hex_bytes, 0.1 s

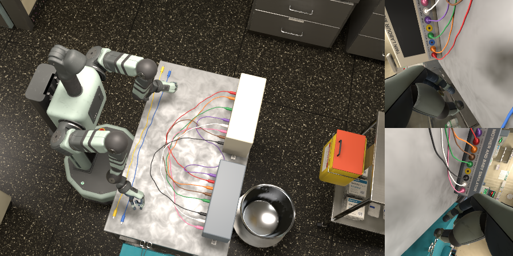R -209 1941 396, 2 68 -73, 100 5 7, 8, tips 13 25 105, 13 54 106, 5 37 62, -8 34 55. L -58 1944 1046, 22 71 67, -95 -1 31, 8, tips 13 -24 105, 13 -54 105, 5 -37 62, -8 -34 55. Base. Camera 2026, 2 92 38, 100 -2 0

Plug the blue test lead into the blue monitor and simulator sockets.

81F76083F86F81288FE6A8008008008008008008008008008008008007B68638A07E68027DEE56800800800800800800800800800800800800800800800
